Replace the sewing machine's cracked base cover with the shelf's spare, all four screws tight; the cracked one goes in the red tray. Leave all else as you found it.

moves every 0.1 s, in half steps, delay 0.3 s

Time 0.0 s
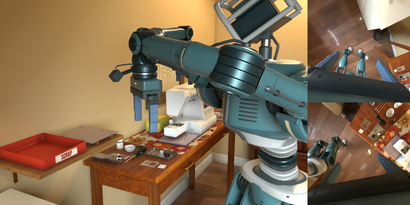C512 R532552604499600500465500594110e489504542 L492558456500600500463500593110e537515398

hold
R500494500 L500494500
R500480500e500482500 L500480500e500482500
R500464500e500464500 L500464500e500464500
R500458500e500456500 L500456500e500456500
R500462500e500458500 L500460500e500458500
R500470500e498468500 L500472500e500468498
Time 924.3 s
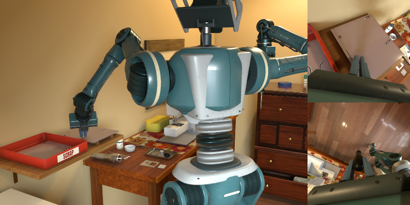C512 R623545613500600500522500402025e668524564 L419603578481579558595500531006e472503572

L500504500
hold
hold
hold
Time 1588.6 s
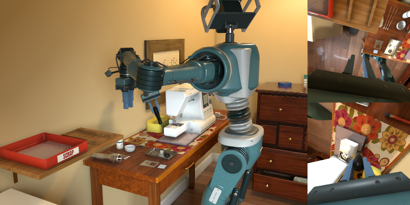C512 R499610705531595503406531515025e555545716 L470573573500600501547500588024e494531503

R502506502532598503500
R502502502520562502500
R502498502506516499500
R502498502488462497500
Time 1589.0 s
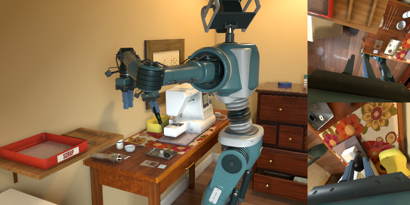C512 R499610705531595503446516582025e555545716 L470573573500600501547500588024e494531503

R502498500472418497500
R502498500466400497500
R502498500466396497500
R502500500465396495500
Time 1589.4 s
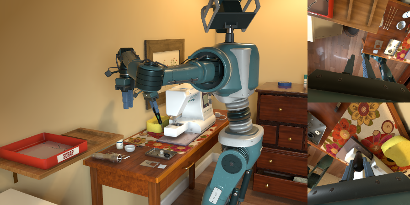C512 R499610706531595502442517580025e555545717 L470573573500600501547500588024e494531503

R502500500465396495500
R502500500466396497500
R502500500466396497500
R502498502466396497500
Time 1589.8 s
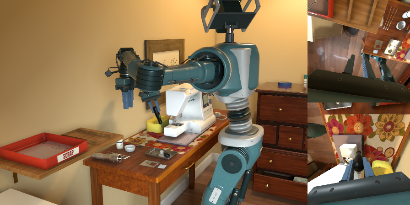C512 R499610705531595502405531510025e555545717 L470573573500600501547500588024e494531503

R502498502466396497500
R500500502465396495500
R500500500464396497500
R500500500464396497500
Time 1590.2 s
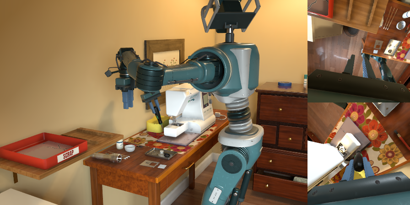C512 R500610705531595502423527442025e555545717 L470573573500600501547500588024e494531503

R500500502464396497500
R498500502464396497500
R498500502464396499500
R498500500464396499500
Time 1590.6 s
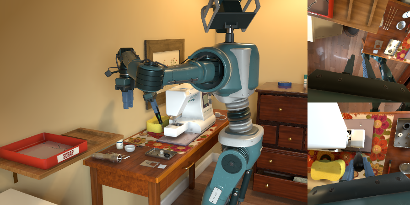C512 R500610706532595503499503400025e555545717 L470573573500600501547500588024e494531503

R498500500464396499500
R498500500466396497500
R498500500466396497500
R498500500466396497500
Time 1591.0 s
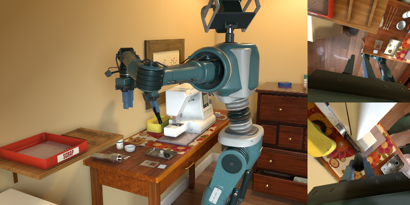C512 R500610706531595502570479431025e555544717 L470573573500600501547500588024e494531503

R498500500464396497500
R498500500464396497500
R498500500466396497500
R500500498466396497500
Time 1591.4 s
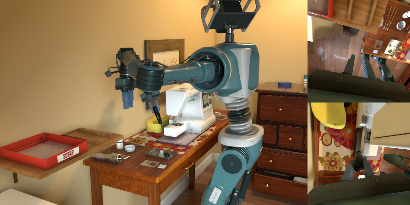C512 R499610706531595503595469507025e555544717 L470573573500600501547500588024e494531503

R500500498466396497500
R500500498466396497500
R498502498468404497500
R500504498480440498500
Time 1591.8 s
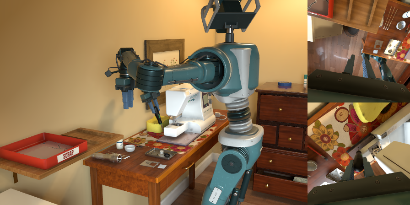C512 R499610706531595502559479578025e554544716 L470573573500600501547500588024e494531503

R502506500492478499500
R502506500
hold
hold
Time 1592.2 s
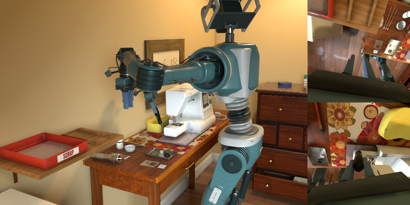C512 R499610706532595503507495600025e554545716 L470573573500600501547500588024e494531503

R502506502
R502506502502508502500
R502506504514544503500
R502506504528582503500
R502506504534602503500
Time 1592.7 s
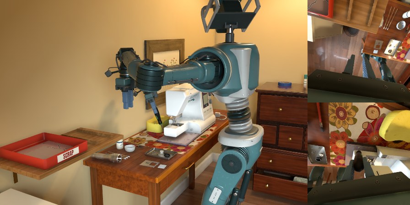C512 R499610706532595503506495600025e554545716 L470573573500600501547500588024e494531503

R502506502536606503500
R504506502536606503500
R504504502536606503500e504498504
R504504502536606503500
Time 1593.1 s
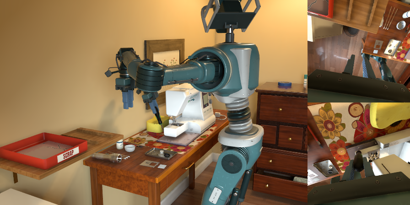C512 R499610706532595502561478576025e554545716 L470573573500600501547500588024e494531503

R504506502536606503500
R504506502536606503500
R504506502536606503500
R504506502536606503500
